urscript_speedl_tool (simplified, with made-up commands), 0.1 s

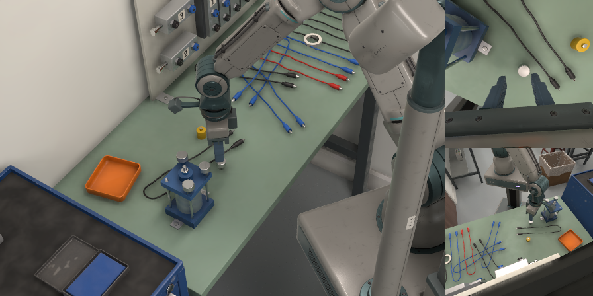R -69 1257 1144, 0 100 0, -8 0 100, 40. Base. Camera 1336, -4 74 67, 100 5 0

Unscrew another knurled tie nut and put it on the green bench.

speedl(in_tool([0.003, -0.056, -0.123, 0.04, 0.01, 1.99]), a=5)
rq_move(163)
set_base([0.000, 0.000, 0.00])
